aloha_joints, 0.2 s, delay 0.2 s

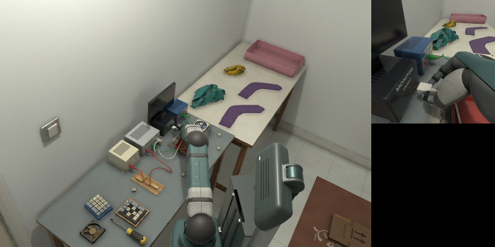R joints 92 64 71 -9 54, 66 -784 67, 47 -46 -76, -67 -74 3, 6, tips 16 32 124, 16 61 125, 7 45 63. Torso joints 617. Base. Camera 278 588 1388, -14 -72 -68, -99 9 10
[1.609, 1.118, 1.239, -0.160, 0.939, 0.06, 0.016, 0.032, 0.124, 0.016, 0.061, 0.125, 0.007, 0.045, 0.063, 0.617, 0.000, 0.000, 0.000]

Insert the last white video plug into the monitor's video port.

[1.599, 1.177, 1.185, -0.166, 0.968, 0.00, 0.017, 0.048, 0.118, 0.018, 0.044, 0.119, 0.007, 0.045, 0.063, 0.617, 0.000, 0.000, 0.000]
